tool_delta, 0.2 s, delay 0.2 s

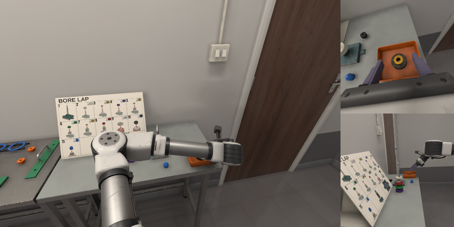R 155 481 500, -16 65 74, 98 0 21, 70. Base. Camera 552, 0 50 87, 100 0 0

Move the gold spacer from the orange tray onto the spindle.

R491499533500500500475 B500500500
